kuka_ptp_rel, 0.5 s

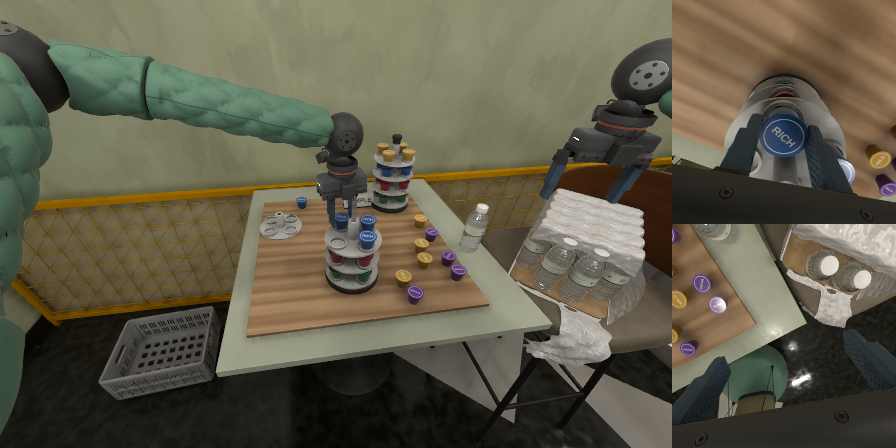R joints 101 68 -83 114 -80 104 -133, 670 -399 301, 0 0 -100, 0 -100 0, 110. L joints 115 34 -115 112 105 -73 100, 703 74 178, 0 0 -100, 49 -87 0, 41. Torso joints 541. Base. Camera 149 10 566, 80 11 -59, 14 -99 0

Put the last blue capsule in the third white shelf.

L: PTP_REL {A1 0.65, A2 -0.12, A3 -0.34, A4 -0.13, A5 0.65, A6 0.07, A7 -0.30}
L: GRIP(54.2)
